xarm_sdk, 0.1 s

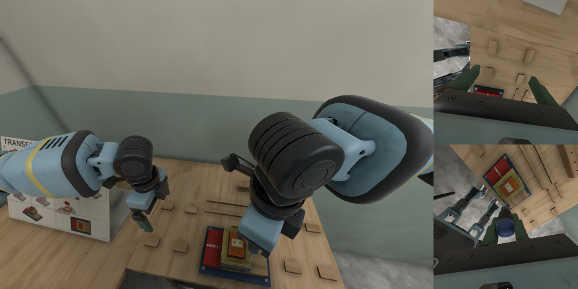R 307 -80 247, 0 -1 -100, 82 -57 0, 29. L 426 174 133, 1 0 -100, 99 -15 1, 106. Head 0 38. Camera 181 0 565, 79 0 -62, 0 -100 0
right.set_servo_cartesian([306.8, -80.0, 246.6, 179.9, 0.3, 55.3])
right.set_gripper_position(222)
left.set_servo_cartesian([426.0, 174.5, 132.9, 179.7, -0.3, 81.2])
left.set_gripper_position(821)
head.move(0.0, 38.1)

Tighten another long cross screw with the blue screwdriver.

right.set_servo_cartesian([306.8, -80.2, 243.0, 179.9, 0.3, 75.9])
right.set_gripper_position(0)
left.set_servo_cartesian([425.5, 174.6, 131.5, 179.8, -0.3, 81.1])
